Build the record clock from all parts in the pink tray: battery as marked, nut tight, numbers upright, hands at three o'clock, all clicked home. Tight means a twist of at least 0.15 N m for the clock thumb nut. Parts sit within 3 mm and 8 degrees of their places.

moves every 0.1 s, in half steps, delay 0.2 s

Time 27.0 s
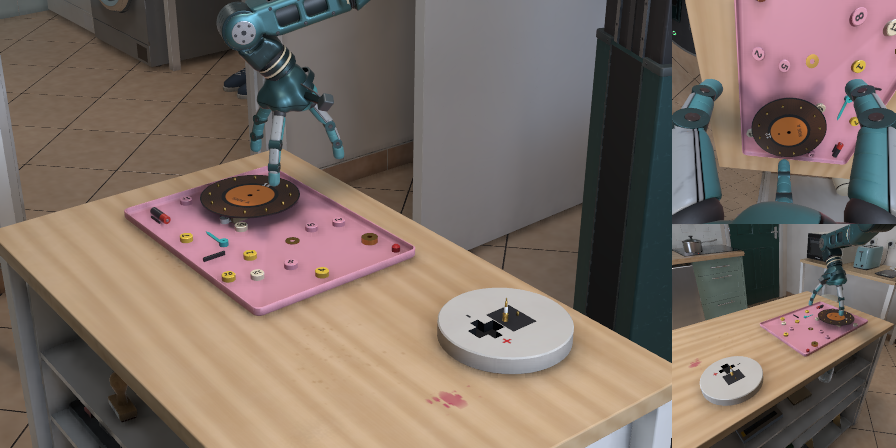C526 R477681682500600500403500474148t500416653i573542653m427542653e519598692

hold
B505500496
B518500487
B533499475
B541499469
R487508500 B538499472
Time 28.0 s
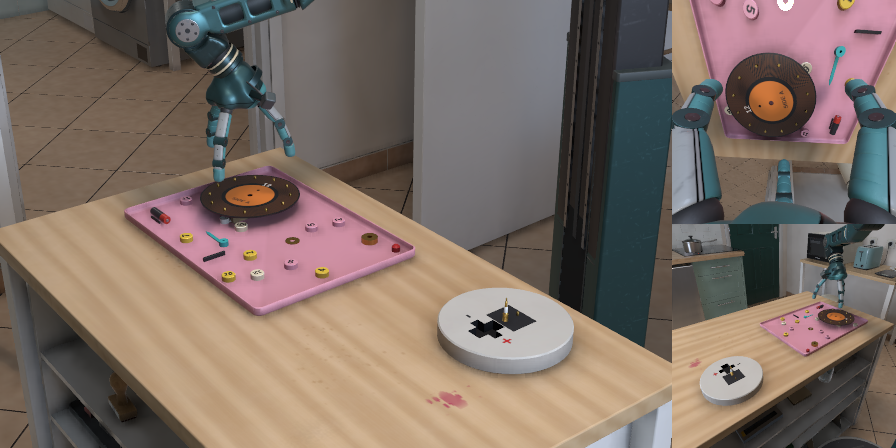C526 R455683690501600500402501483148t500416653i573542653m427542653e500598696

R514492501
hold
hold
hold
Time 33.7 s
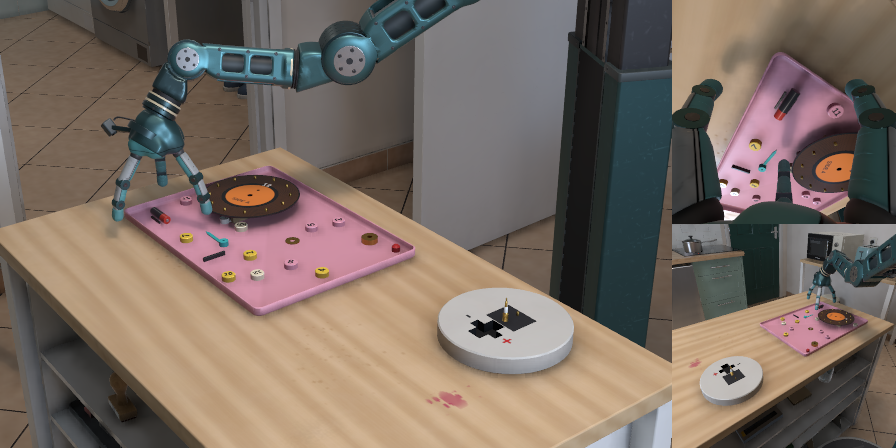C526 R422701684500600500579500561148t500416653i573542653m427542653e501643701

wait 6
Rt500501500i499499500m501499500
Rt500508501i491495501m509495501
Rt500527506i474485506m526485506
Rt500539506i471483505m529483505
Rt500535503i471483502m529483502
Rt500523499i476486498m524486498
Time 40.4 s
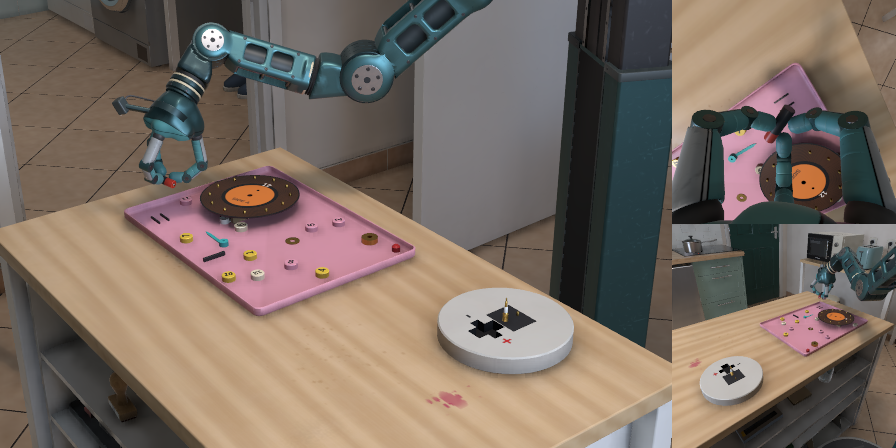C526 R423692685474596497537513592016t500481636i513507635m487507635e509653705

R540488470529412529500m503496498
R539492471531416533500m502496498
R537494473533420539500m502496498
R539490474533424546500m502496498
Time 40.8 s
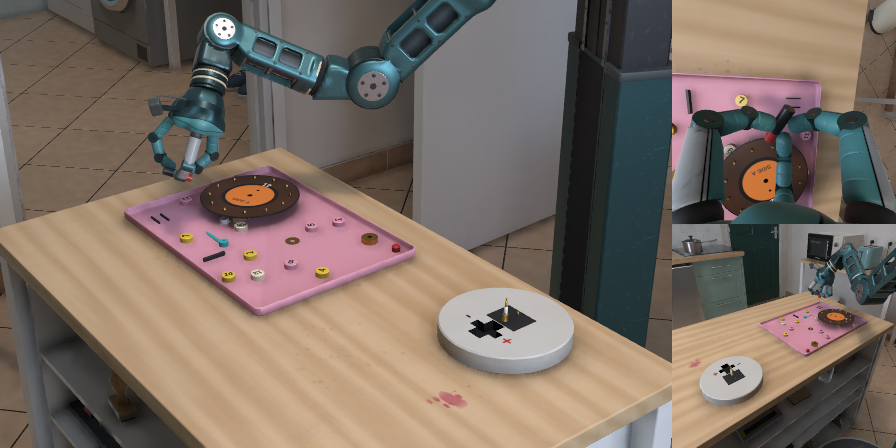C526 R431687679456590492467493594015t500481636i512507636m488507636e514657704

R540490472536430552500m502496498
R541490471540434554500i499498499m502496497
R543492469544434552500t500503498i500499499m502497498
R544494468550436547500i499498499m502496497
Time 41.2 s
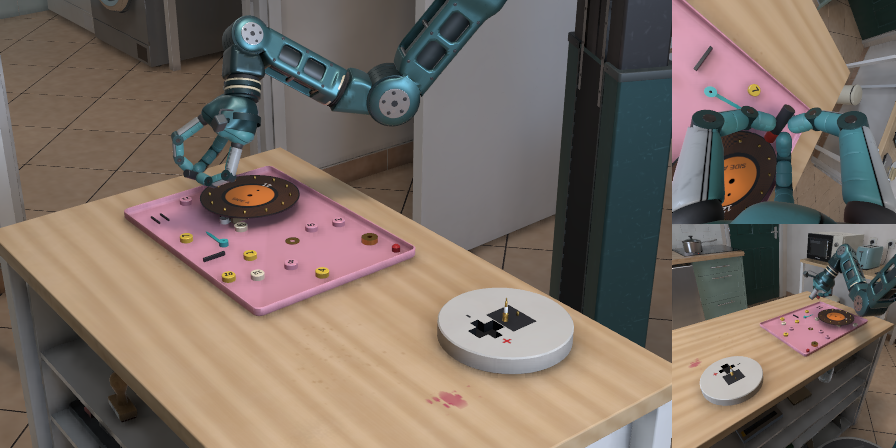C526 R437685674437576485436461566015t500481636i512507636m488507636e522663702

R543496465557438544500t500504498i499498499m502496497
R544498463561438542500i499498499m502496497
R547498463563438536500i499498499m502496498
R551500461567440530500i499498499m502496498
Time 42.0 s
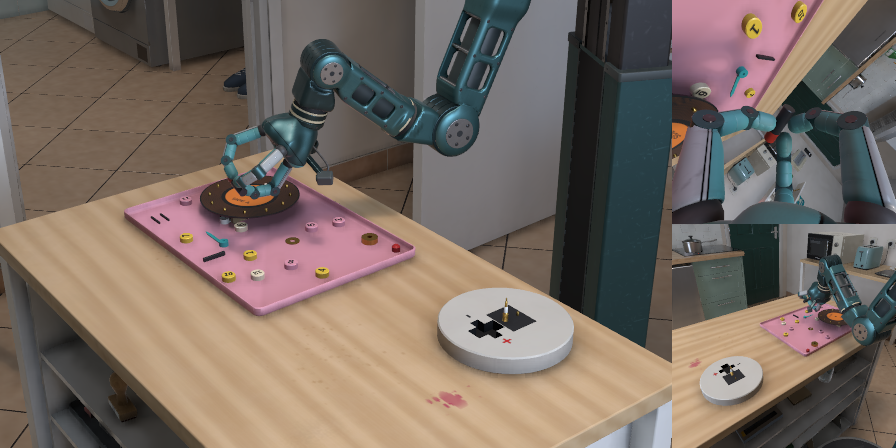C526 R456683659422554467463419455015t500481636i512507636m488507635e544673694

R555504456568434505500i499498499m502496497
R555508456568432498500i499498499m502496497
R554508453565432493500i499498499m502496498
R556510451563430489500i499498499m502496498
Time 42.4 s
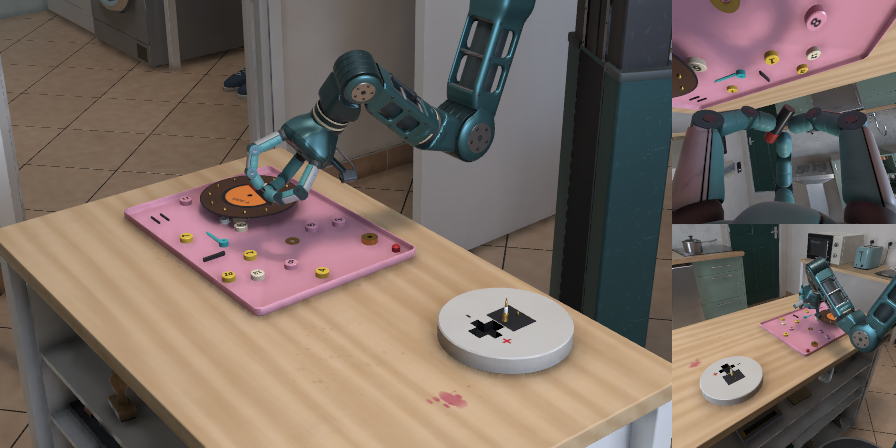C526 R469684649436567462506455411015t500481636i512507636m488507635e550674689

R557512450558426485500t500503498i500499500m502497498
R560512449555424483500i501499500m501497498
R563512445551422481500i501499500m501497499
R567514443550420480500i501499500m501497499
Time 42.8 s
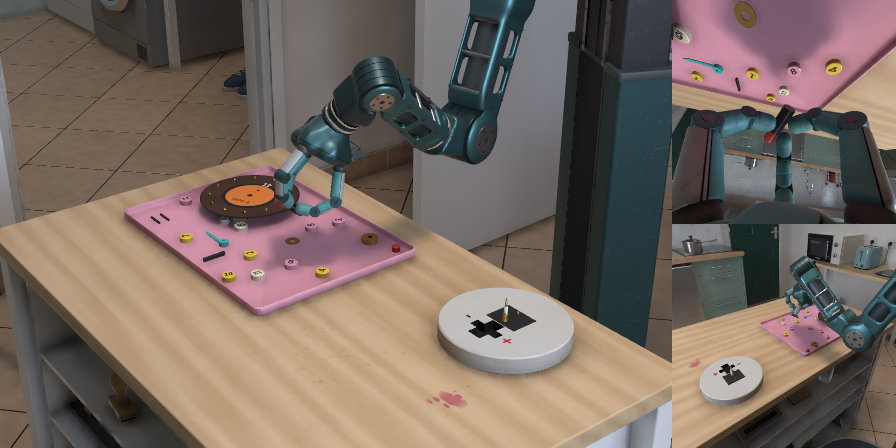C526 R480687640457584468545489411015t500481636i512507636m488507635e550673684

R571516441547418477500i501499500m501497499
R573516437542418476500i500499500m501497499
R584514430535418479500i500498499m501497498
R593510424526416485500i500498499m502497498
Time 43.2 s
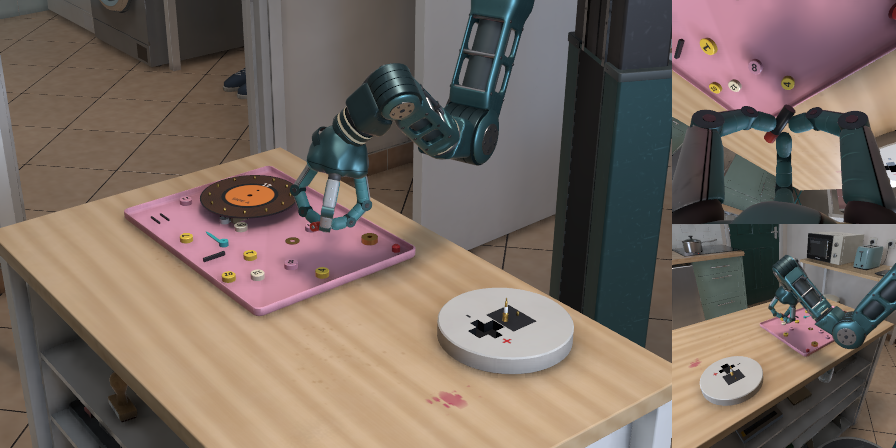C526 R496690628487598487589506455016t500481636i513508636m487507635e550669673

R601506420514418491500i499498499m502497498
R606502417505422496500t500504498i499497499m503496497
R609500416498432499500i498497498m503496497
R609500416498442499500i499497498m503496497
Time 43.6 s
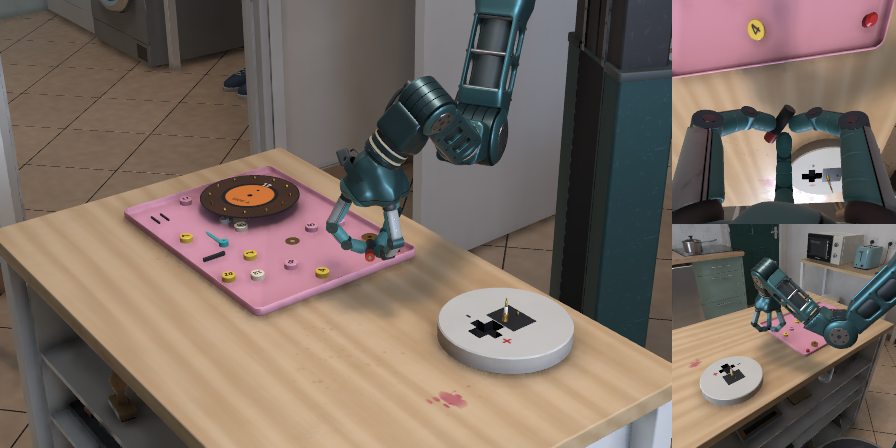C526 R516692612500600501599500512016t500481636i513508636m487507635e556667667

R606500417498450499500i499497499m503496497
R605500418498458499500t500503498i499498499m503496497
R593508427498468499500i499498499m503496497
R574514443498478499500t500504498i499498499m503496497
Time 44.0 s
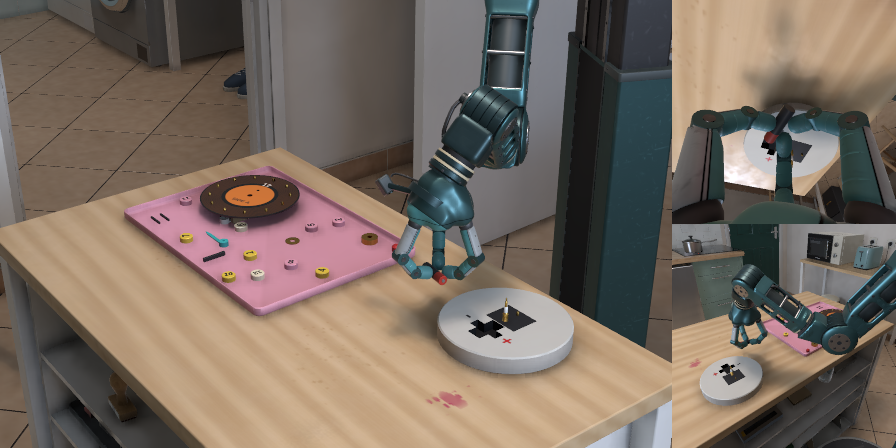C526 R538692595499600501586500551016t500481636i513507636m488507635e564664660

R541512468498488499500i499498499m503496497
Ri499498499m503496497
Rt500503499i501499500m501498498
Ri501499500m501498498
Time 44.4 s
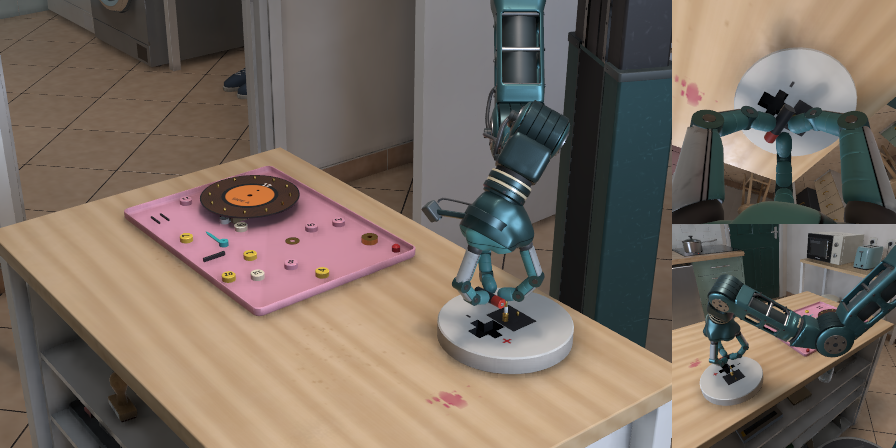C526 R551694585499600500578500562016t500481636i512507636m488507635e568662657

Ri501499500m501498498
R500500500i501498500m501497498
R498502496500504500500i500498500m502497499
R493508492500510500500i500498500m502497499
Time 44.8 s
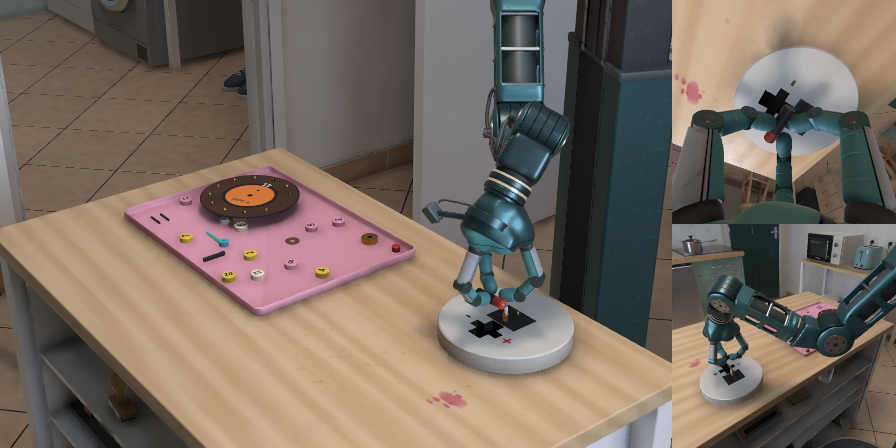C526 R550694585500600500578500562016t500481636i513508636m487507635e568662657

R492514491500512500500i500498499m502497498
R495522494t500503498i500498499m502497498
R498528499i500498499m502497498
R500532503i500498499m502497498
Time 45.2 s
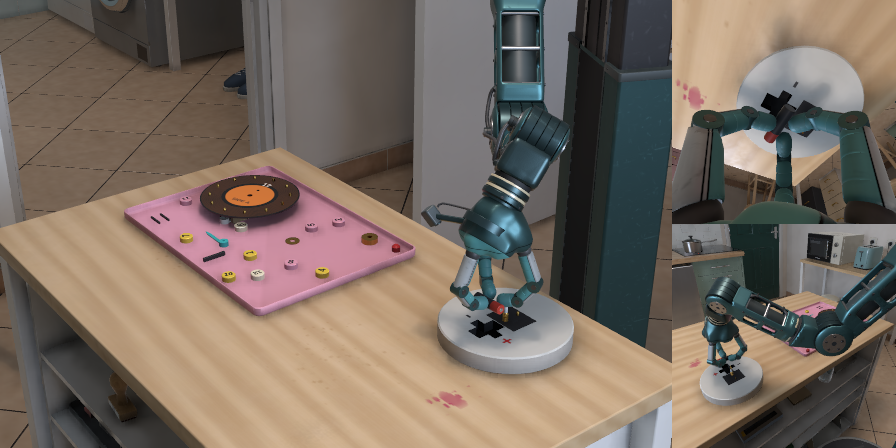C526 R549697584500600500582500557016t500481636i513508636m487507636e568661656

R502530501i500498499m502497498
R500526500i500498500m502497498
R500520500i500498500m502497498
R500514500i500498500m502497498
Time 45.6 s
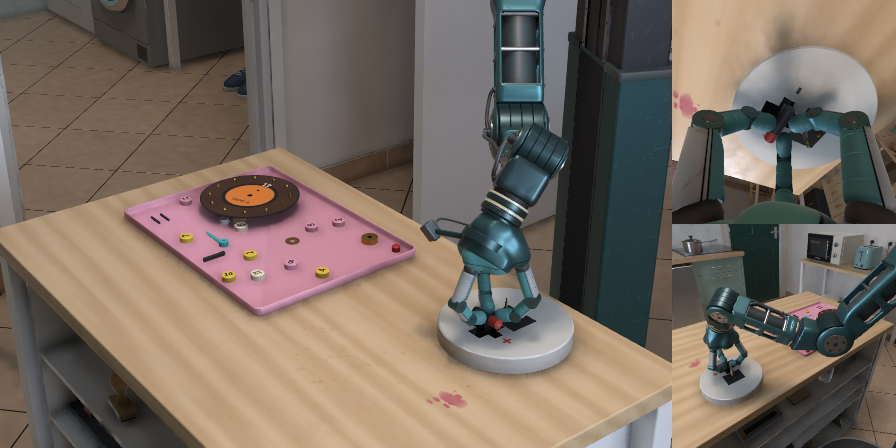C526 R549702584500600500582500557016t500481636i513508636m487507636e568662657

R500508500i500498499m502497498
Ri500498499m502497498
Ri500498499m502497498
Ri500498499m502497498
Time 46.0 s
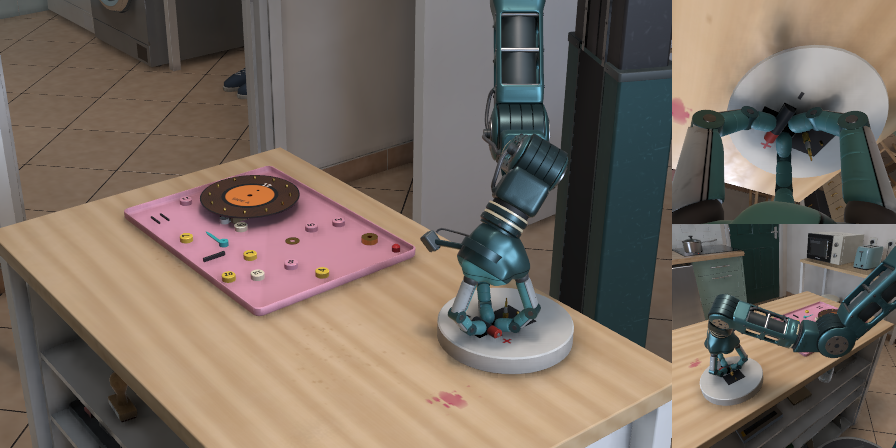C526 R549705584500600500582500557016t500481636i513508636m487507635e568663658

Ri500498499m502498498
Ri500498499m502498498
Ri500498499m502498498
Rt500501500i500499500m501499499
Rt500500501m500500501
R500498500t500499500i501501500m499500500
Rt500498500i502501500m498501500
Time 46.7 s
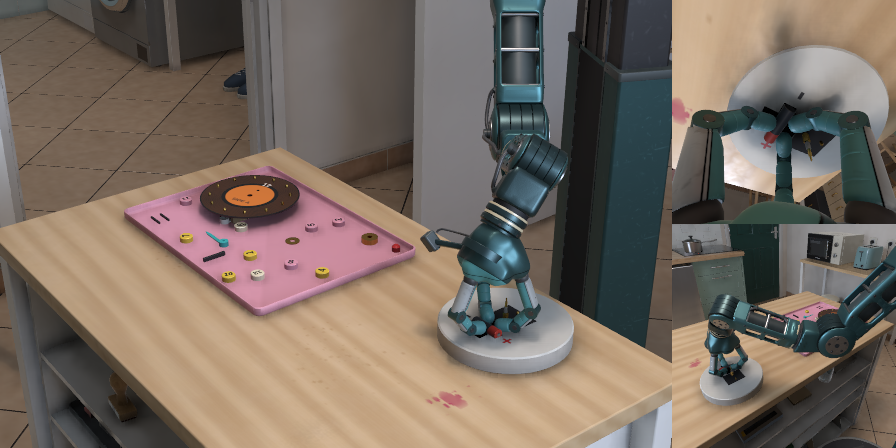C526 R549705584500600500582500557016t500481636i513508636m487507635e568663658

R500496500t500497500i503502500m497501500
R500492500t500497500i503502500m497502500
R500484500t500492500i509505500m491505500
R500472500t500495500
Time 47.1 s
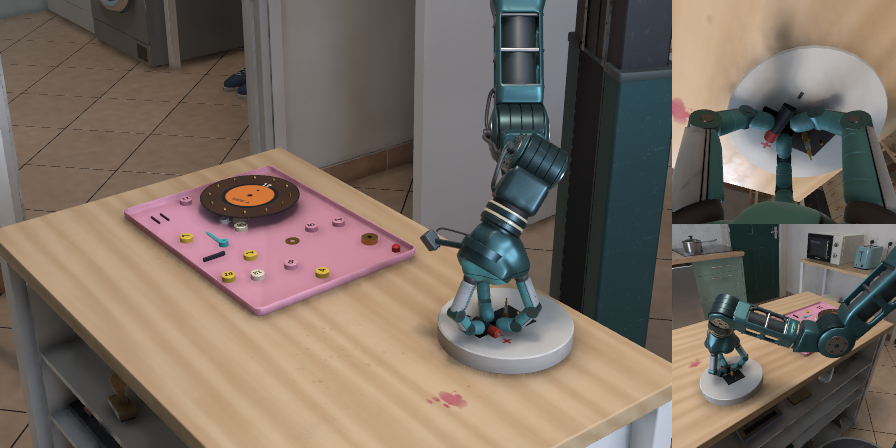C526 R549705584500600500582500557021t500478636i515509636m485508636e568663658

R500462500m493504501
R500456500m497502501
R498460499500486500500
R497468498500460500500
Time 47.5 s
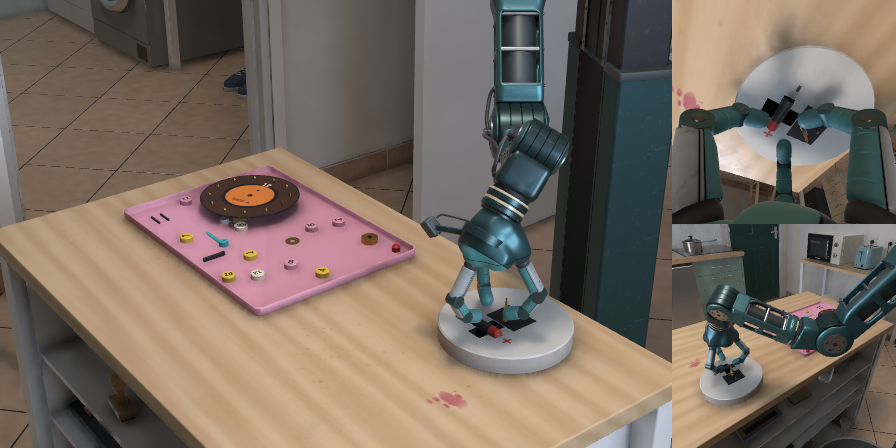C526 R549698584500600500582500557038t500473636i523513636m477513636e568661656

R495478496500438500500
R494482495500430500500
R495486496500446500500
R497492498500472500500
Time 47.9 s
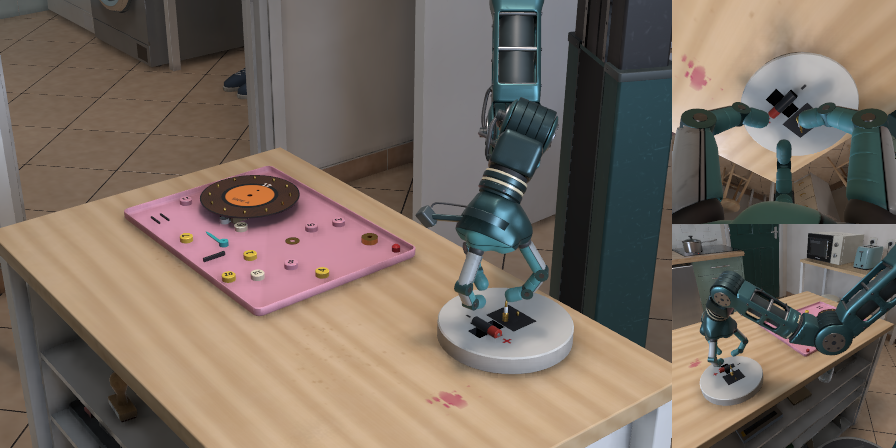C526 R548692583500600500556500583038t500473636i524514636m477513636e565662657

hold
R500500500
hold
Rt500514507i489494504m511494504
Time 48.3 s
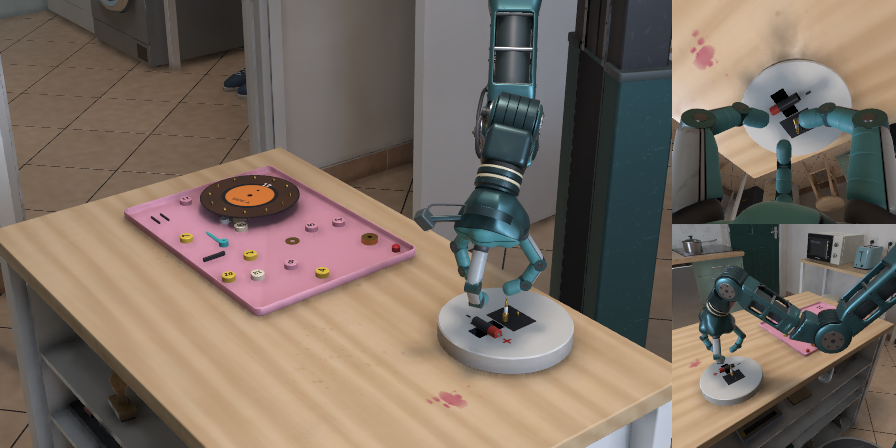C526 R548691582500600500545500589038t500473636i524514636m477513636e564662657

Rt500513511
Rt500516508i489493503m511493503
Rt500517501i488493502m512493502
Rt500512500i488493502m512493502
Ri488493501m512493501
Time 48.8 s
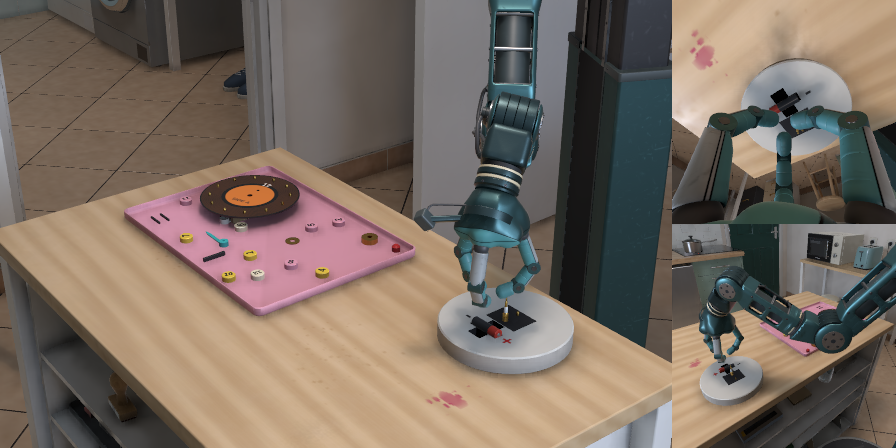C526 R548691583500600500545500589014t500486646i514508640m486508641e564662657

Rt500503500i492496502m507496502
Rt500503500i496498504m503498504
Rt500502500i499499504m501499504
Rt500500501i500500504m500500504
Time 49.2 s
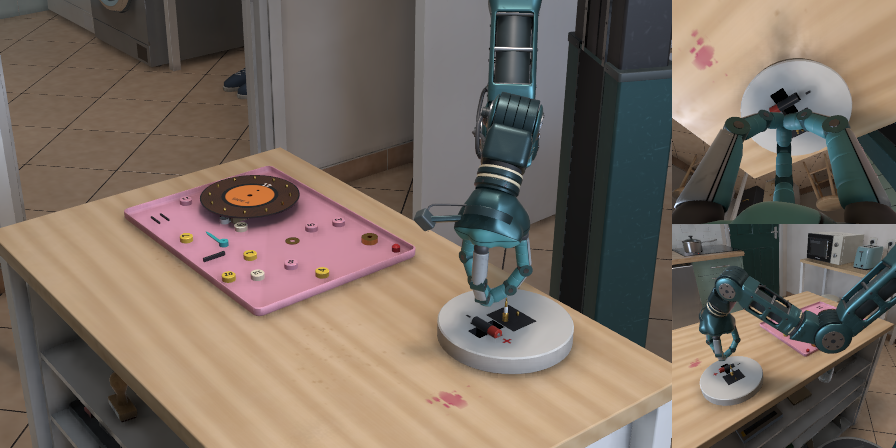C526 R548691583500600500545500589000t500493649i507504646m493504647e564662657

Rt500499501
Rt500500501
hold
R499508502
R499526502
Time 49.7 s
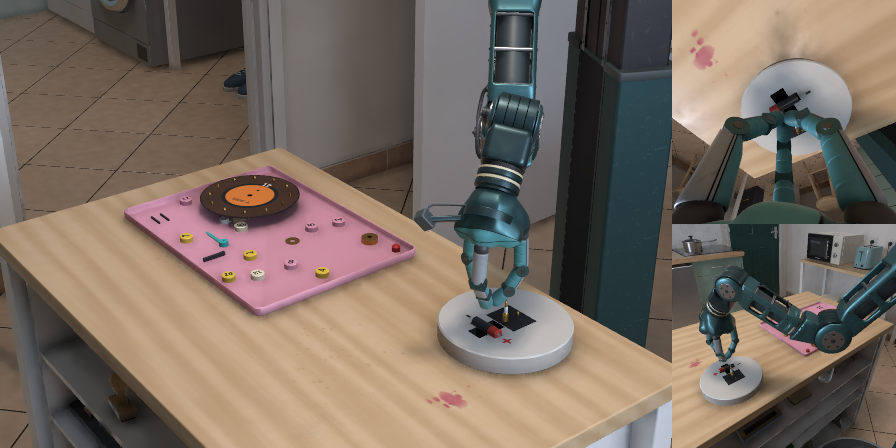C526 R548691583500600500545500589002t500491653i508504653m492505653e564662657

R498538503
R499536502
R500528500
R500526500
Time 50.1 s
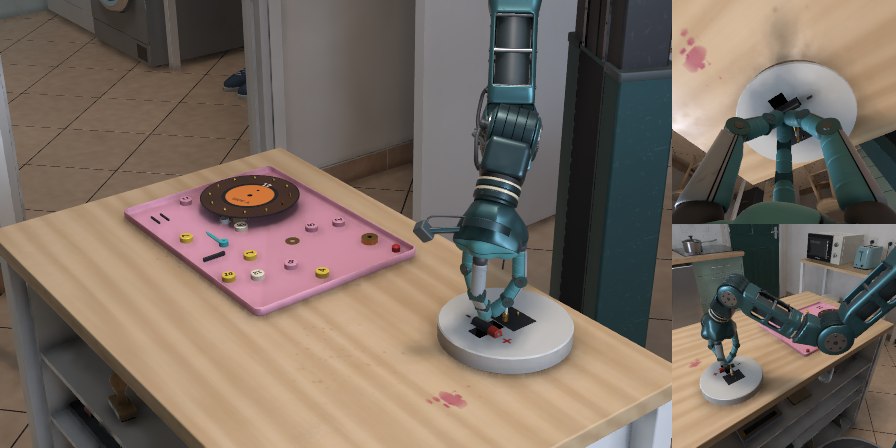C526 R548696583500600500545500589002t500491653i508504653m492505653e564663659

R500528503
R499536504
R501540506m503498499
R502546507t500503499m505497498
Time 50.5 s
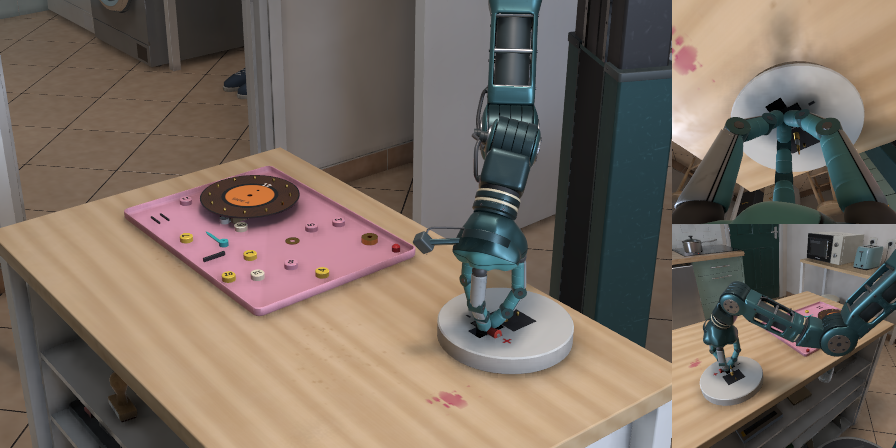C526 R548700583500600499545501589003t500490653i508504652m491505653e565664661

R504550505t500506498i502501504m508496497
R505550504t500508497m510494495
Rt500510495i503501505m512493493
R497506490503500500500
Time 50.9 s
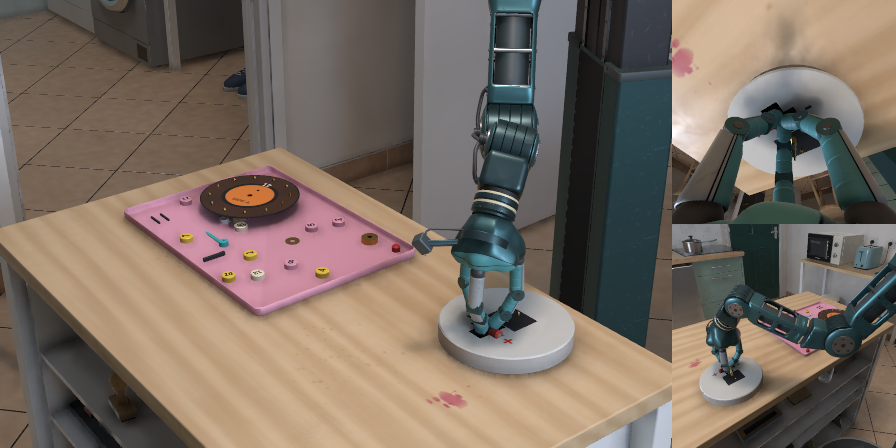C526 R547702584499600497545503589001t500489653i504502648m490506654e565665662

hold
Rt500504498i508505506m504498497
Rt500502500i511506507m507496495
Ri515508508m509495493
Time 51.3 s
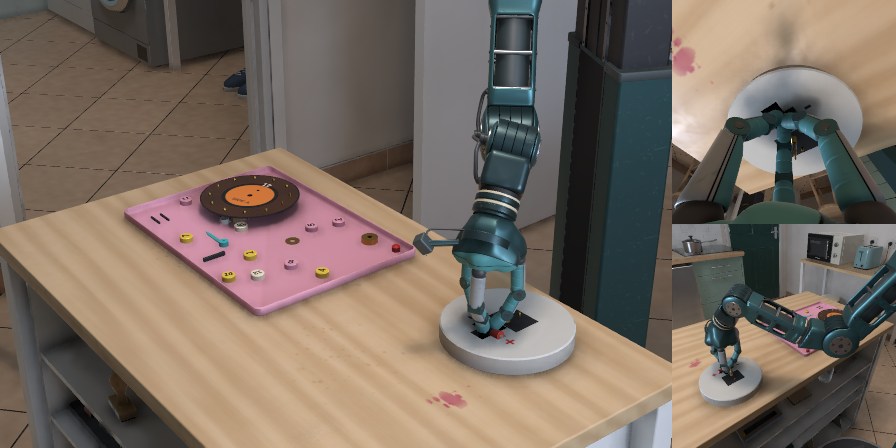C526 R548701583499600498545502589000t500490653i504502650m490506654e565665662

R498510499t500502499i517510508m512493491
R497510500i518511508m514492491
R499510502i516509506m513493493
R500508503i511506503m502499500
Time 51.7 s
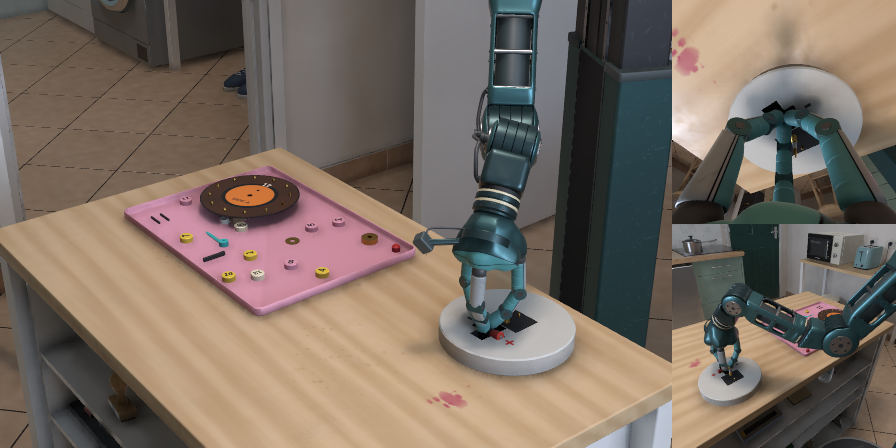C526 R547700583498600497545503589002t500490653i511506655m496502649e565665662

Ri504502501m497502503
R500506503m496502503
R500502503i504502501
Ri505503501
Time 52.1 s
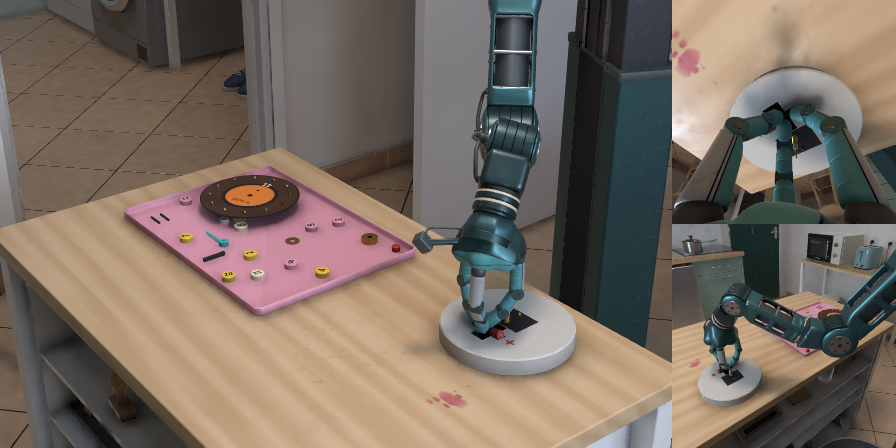C526 R547700583499600498545503589006t500490653i515509656m495503651e565665662

hold
R502506501i505503501
R502516501502500497500
R500520503505500496500i505503501
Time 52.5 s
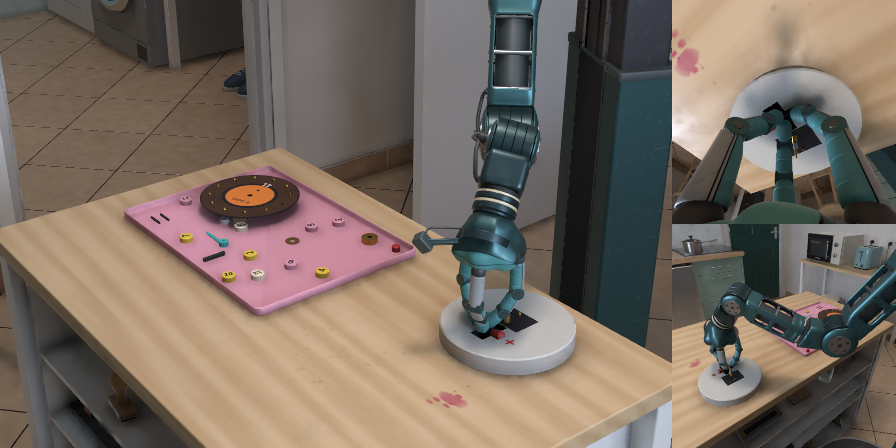C526 R547700583499600498545502589006t500490653i516509655m495503651e565665662

Rm495503503
Rm491505505
Rm488507507
Ri506504502m484509508
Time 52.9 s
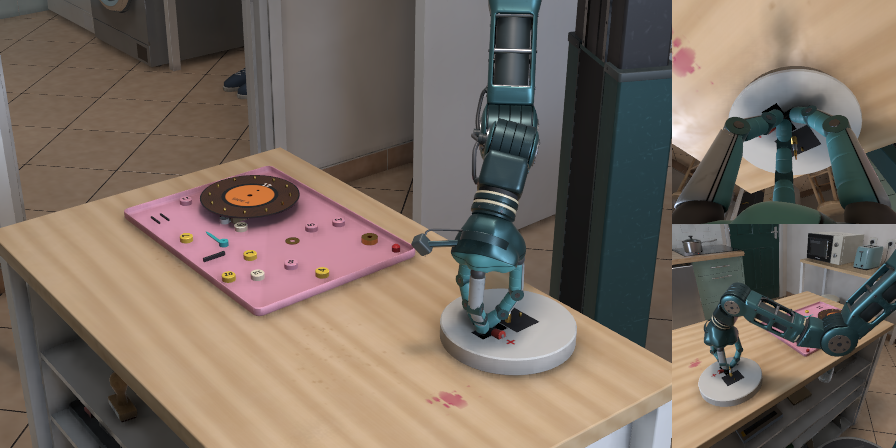C526 R547701583500600499546501589005t500490653i515508654m496502650e564665661

Rm482510509
Rm480511509
Ri506503501m479512509
Rm477513509
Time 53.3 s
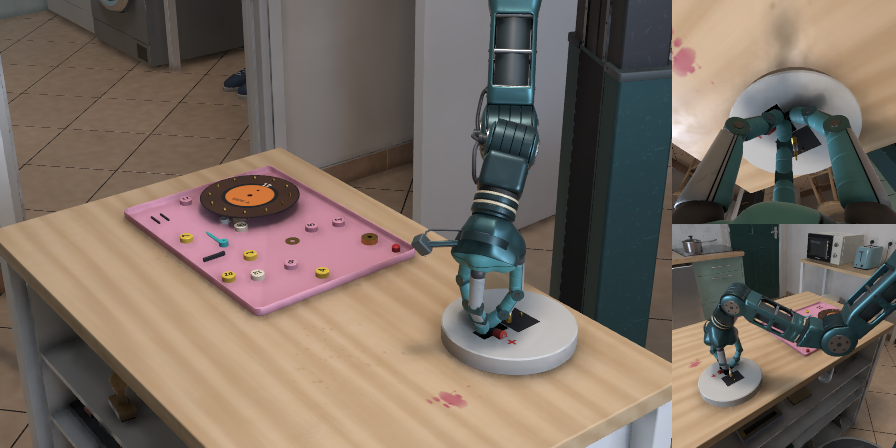C526 R547701583500600499545501589006t500490653i515509653m495503651e564665661

R502518501m477513509
R503526502i504502501
R504542508i503502501
R506552512i504502501m481511508
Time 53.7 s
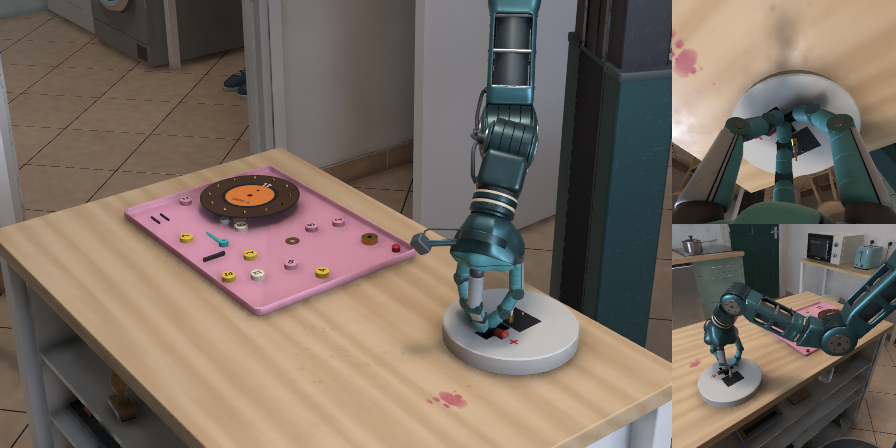C526 R547701583500600499546501589010t500491653i519511654m492504652e564664661

R505560514m482510508
R505562514m483510508
R497506490501500498500t500501500m484509508
R497506490
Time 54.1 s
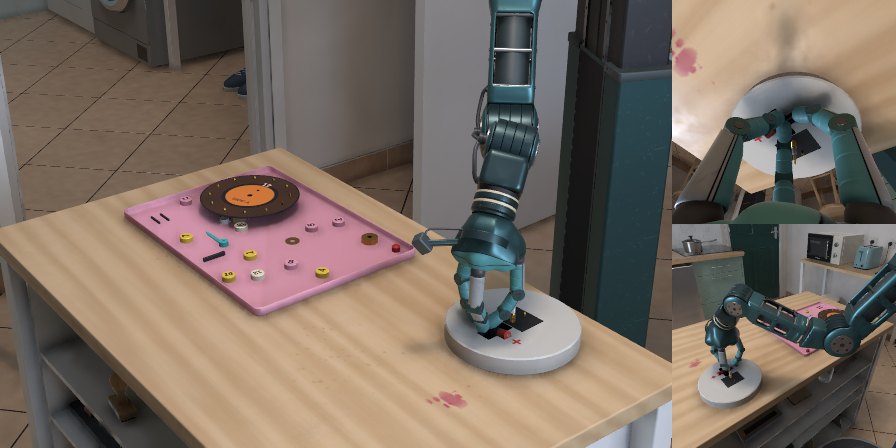C526 R547701583499600497546503589008t500492652i518510651m494504651e564665662

R498508489500500500500i505503502m484509508
Rm488507505
Ri503502500m491505504
Rt500499500i504502500m494503502
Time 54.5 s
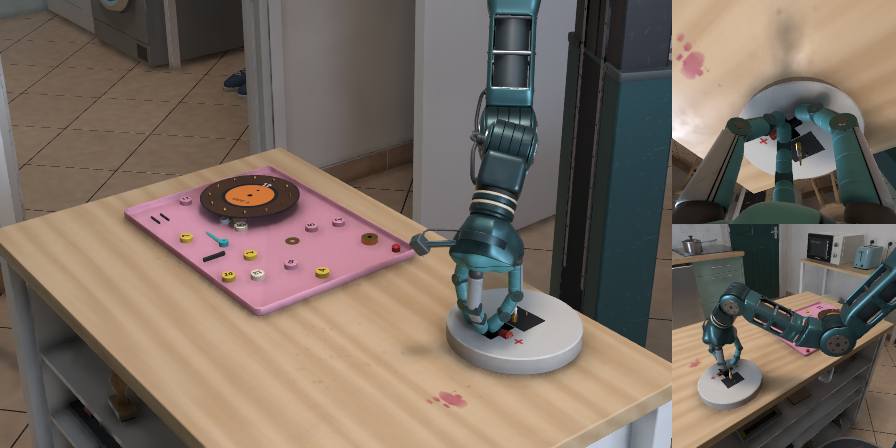C526 R547701582499600497546503589013t500492652i521512654m490506654e564665661

Rm497502501
R504514505i504502501m499500500
R506522509504500498500m501499498
R508526513507498498500i505503501m503498497
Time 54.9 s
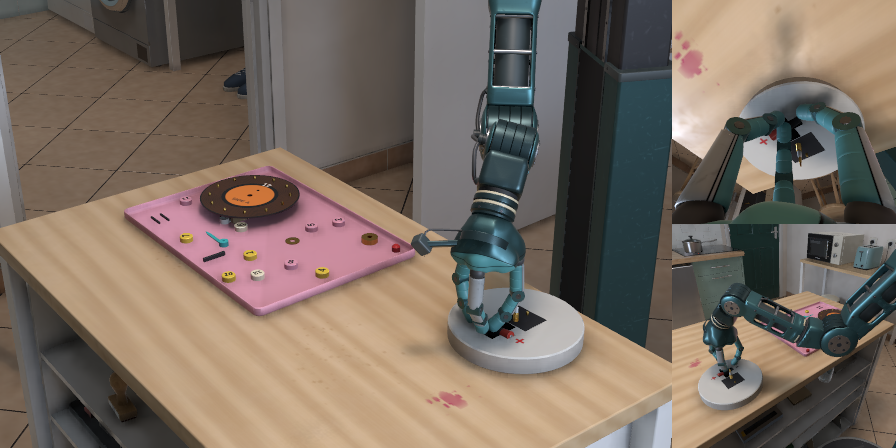C526 R547701582499600497546503589014t500491652i523513653m490506654e564665661

Rm504497497
R506524509505500496500t500501501m502499500
R504524508
Rt500501501i505503501m500500501
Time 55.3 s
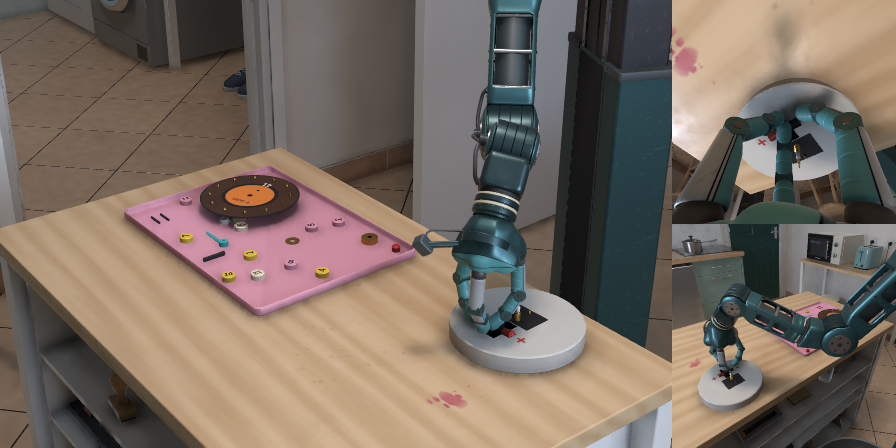C526 R548701583499600498545502589012t500491652i522513651m493504651e565665661

Rt500500501
Ri505503501
R502522507
R504514505
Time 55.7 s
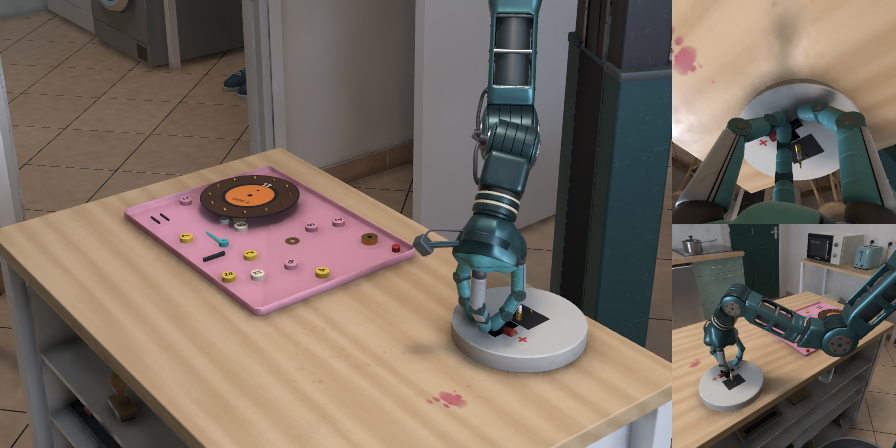C526 R548701583500600498545502589013t500494652i524514651m492505653e565665661

R502504504
R502492504t500498500
R504482501501508498500t500497500i503501500
R514476498500530500500
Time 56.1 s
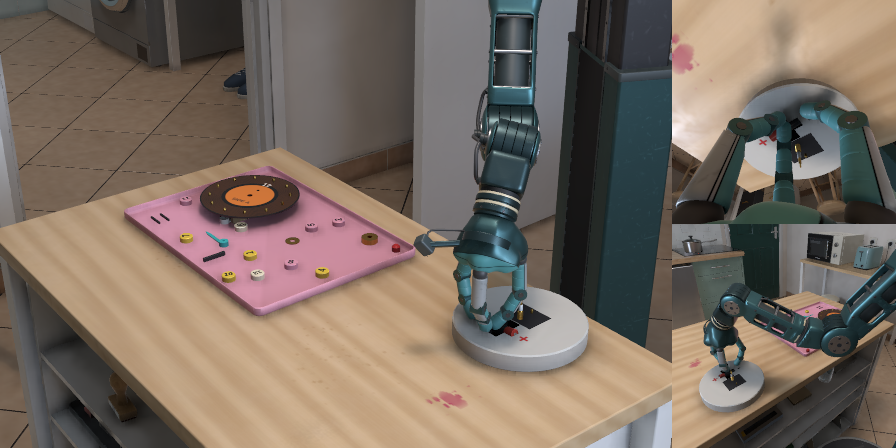C526 R548701583500600500545500589016t500493653i527516652m492505653e565665661

R525474496500552500500t500500499
R528476496502560501500t500501500
R524480495502552501500
R514490495500530500500
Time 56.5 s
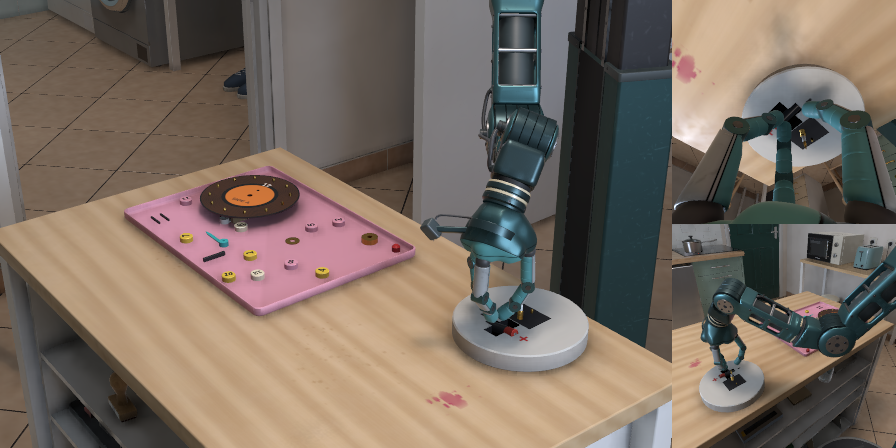C526 R552696583501600500570499572018t500491652i529517652m492504653e568662657

R506498499
hold
hold
hold
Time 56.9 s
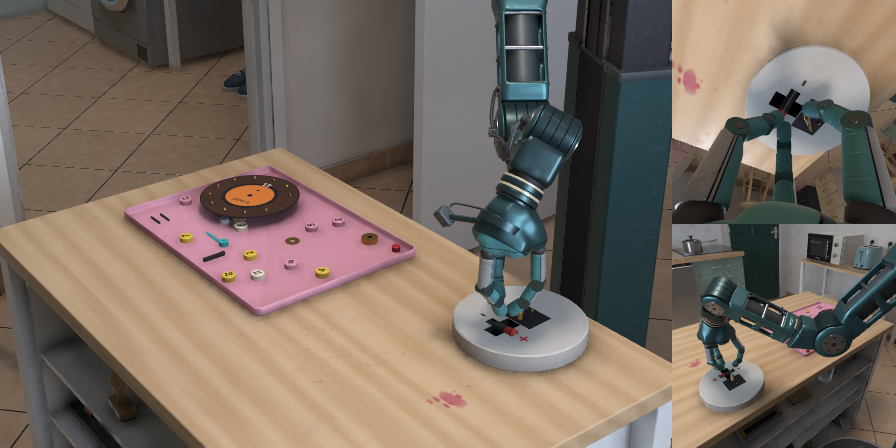C526 R554694583501600500579500562018t500491653i529517652m492504653e570661655

hold
Rt500493503i504503502m494504503
Rt500471507i517510504m475515507
Rt500445505i532519503m452528505
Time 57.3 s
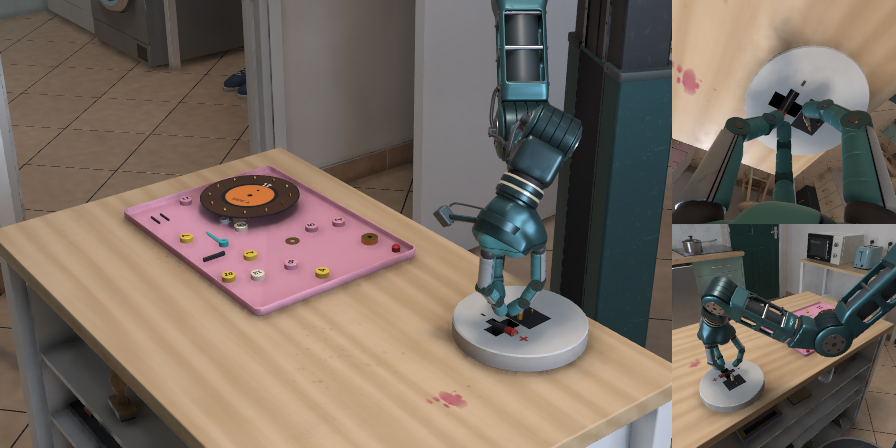C526 R554695583501600500578499562018t500491653i529517652m492505653e570661655

Rt500438497i537521498m445532497
Rt500454493i528516496m458524493
hold
Rt500491497
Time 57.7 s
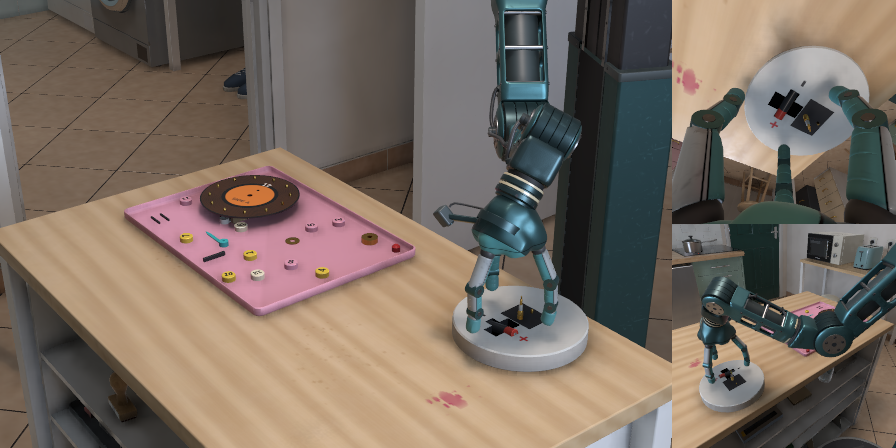C526 R554695583501600500578499562135t500424655i567539654m436537656e570661655

hold
Rt500500499
Rt500504500i495497500m504498499
Rt500513502i489494502m511494502
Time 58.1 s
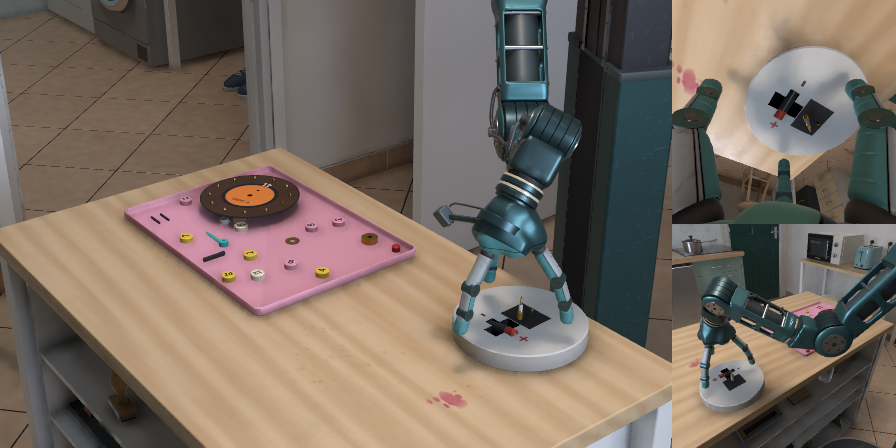C526 R554695583501600500578499562148t500415653i573542653m428542653e570661655

Rt500535507i471483506m529483506
Rt500543505i471483504m529483504
Rt500543501i473484502m527484502
Rt500542494i475486499m525486499
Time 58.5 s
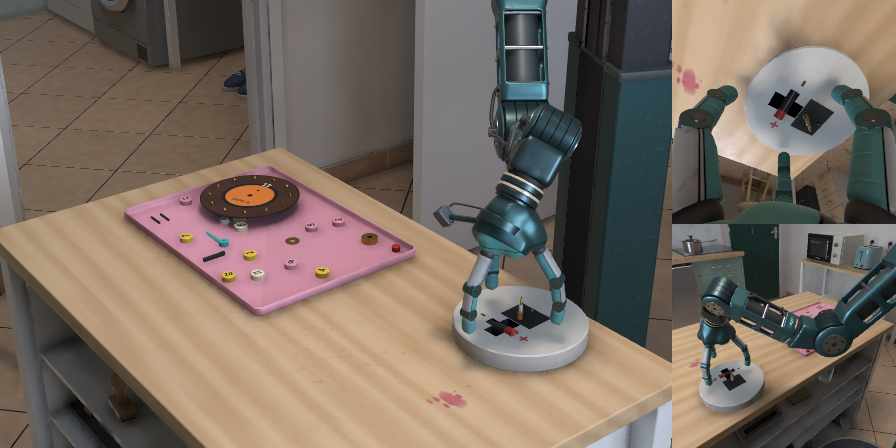C526 R554695583501600500578499562107t500440658i554531657m446531657e570661655

Rt500530494i478487498m522487498
Ri479488497m521488497
Ri480488495m520489495
hold
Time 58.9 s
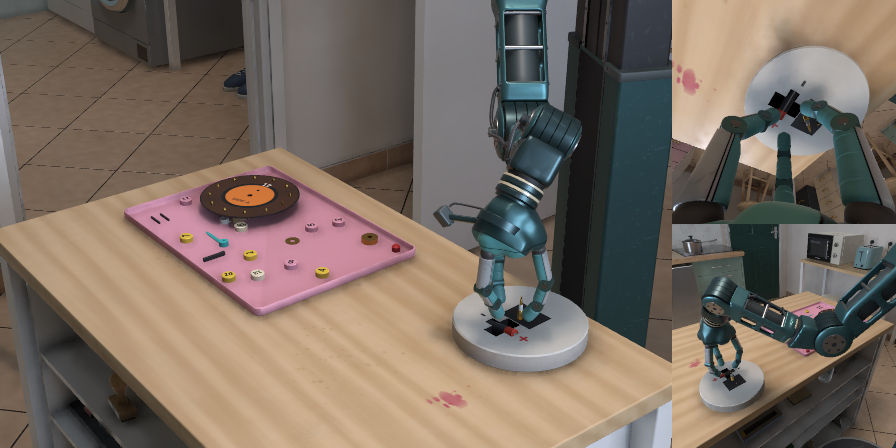C526 R554695583501600500578499562023t500490653i521512656m479512656e570661655

hold
hold
R498506499500502500500t500502500i498499500m502499500
R496512499t500502499i498499499m502499499
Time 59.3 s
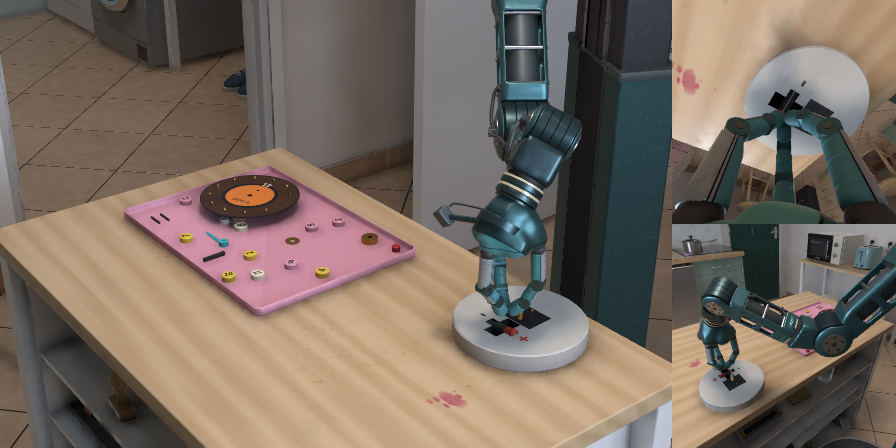C526 R554695583501600500578499562002t500491653i508505653m492505653e569661655

R496520499t500512493i485491490m515491490
R497526500t500518489i477487483m523487483
R500526500t500511494i486492491m514492491
R500522500t500504499i495497498m505497498
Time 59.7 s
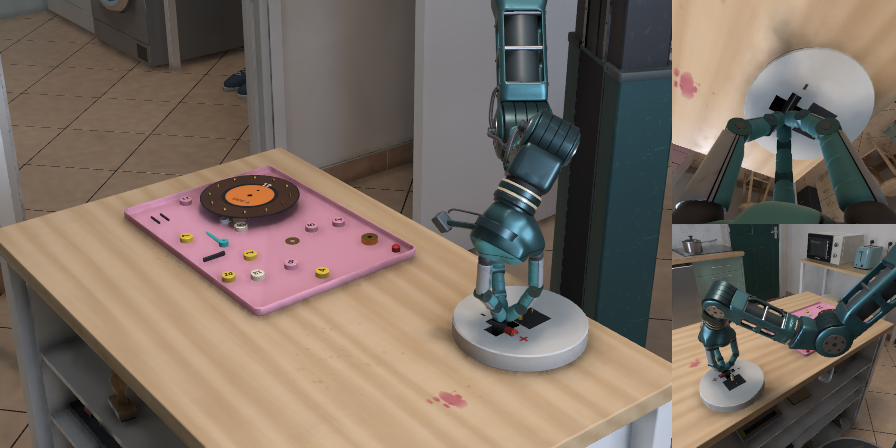C526 R553698583501600500579499561000t500494652i506504652m494504652e569661656

R502524504t500502499i497498499m503498499
R502530507i497498498
R503540510
R503548512t500503498m502499499
